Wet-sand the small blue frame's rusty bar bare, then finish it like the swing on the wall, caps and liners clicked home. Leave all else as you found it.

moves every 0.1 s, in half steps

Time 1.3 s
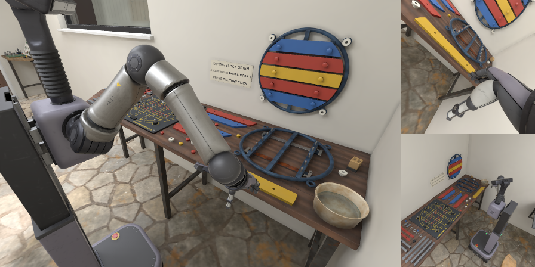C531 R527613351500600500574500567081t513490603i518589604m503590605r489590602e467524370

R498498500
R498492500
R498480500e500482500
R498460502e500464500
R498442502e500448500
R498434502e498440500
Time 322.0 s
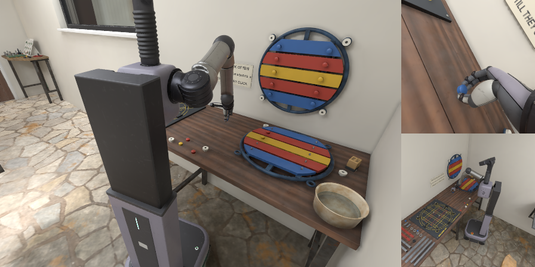C531 R539637524500600501532499595016t513525604i520554605m505552605r492536548e524526469

R654470423498536500500
R654472423498536498500
R654472423500536498500
R654470423500536498500
R654470423500536500500
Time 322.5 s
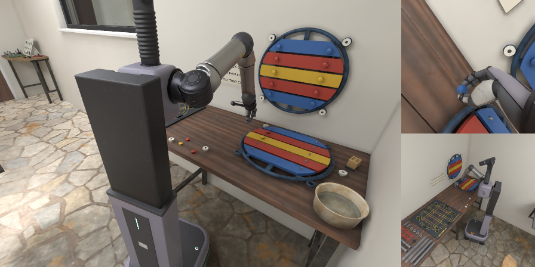C531 R573630507500600500556500583015t513525604i520554605m505552605r492536547e540523456

R652470423500536500500
R637474430500532500500
R615480441500526498500
R576494461500518498500
R538508478
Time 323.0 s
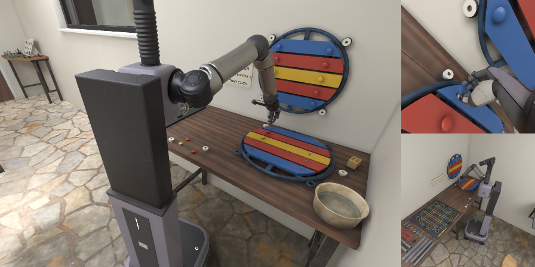C531 R599626495500600500572500570015t513525604i520554605m505552605r492536547e550525445

R513512491
hold
hold
hold
hold
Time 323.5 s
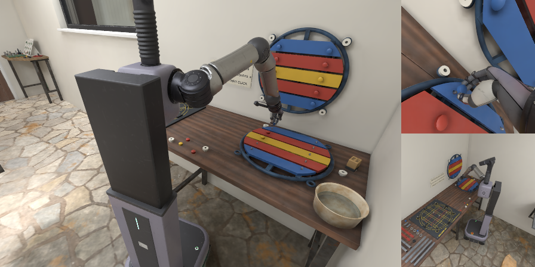C531 R601628493500600500573500568015t513525604i520554605m505552605r492536547e551526445

hold
hold
R496498501
hold
hold
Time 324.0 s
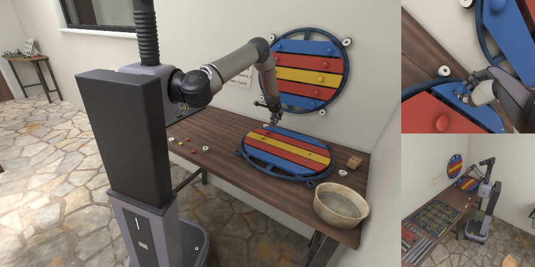C531 R601628494500600500573500568015t513525604i520554605m505552605r492536547e550526445

hold
R498510498
R500520498
R500524498
R500522498
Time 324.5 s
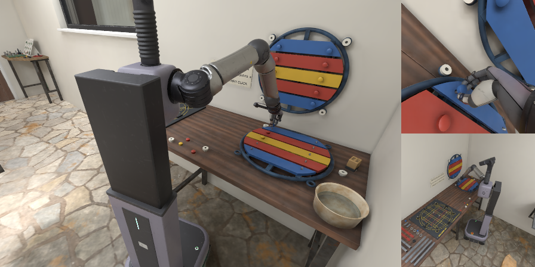C531 R601631493500600500573500568015t513525604i520554605m505552605r492536547e551528445

R498518500
R496516499
R498510500
hold
hold
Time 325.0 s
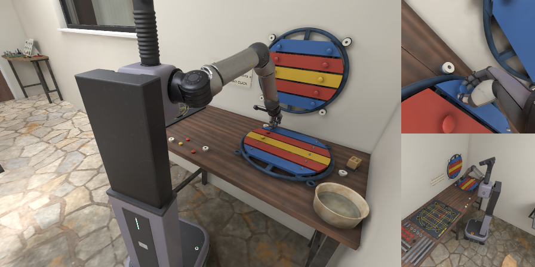C531 R601634493500600500573500568015t513525604i520554605m505552605r492536547e552531446

hold
hold
R498500500t500504499i500497499m500499499
R498502500t500501500i500500501m500499500
Rt500499500i500502500m500502500
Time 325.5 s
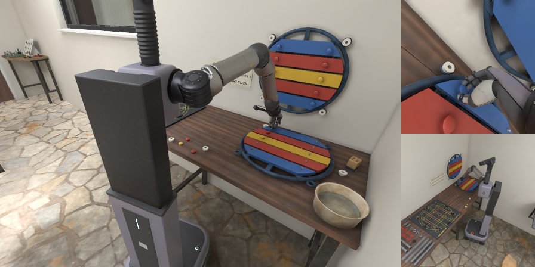C531 R601634493500600500573500568017t512524604i520554605m505553605r492536547e552531446

Rt500497500i500503500m500503500
Rt500496500i500504500m500504500
R496496499i500504500m500504500
R496482499m500504500r500499502
R496466501t500505500i500494500m500496500r500498508
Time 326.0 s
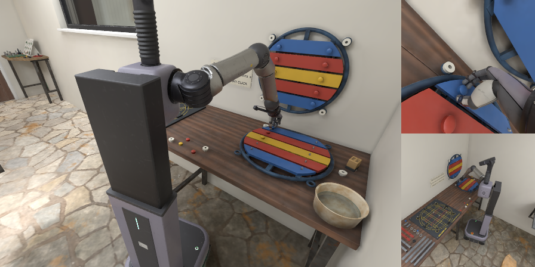C531 R601634494500600500573500568026t512520604i520559605m505558605r492535548e552531446

Ri500495500m500496500
R498482500t500505500i500494500m500496500
Rt500504500i500494500m500496500
Rt500504500i500494500m500496500
Rt500504500i500494499m500496500
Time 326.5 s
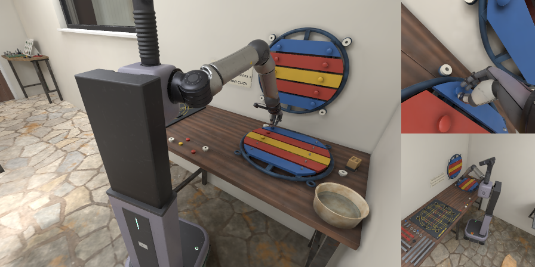C531 R601631494500600500573500568011t512527604i520550606m505552605r492534555e551528446

Rt500504500i500494499m500496500
Rt500504500i500494500m500496500
Rt500504500m500496500
R498502498t500504500m500495500
R498510498t500505500m500495500
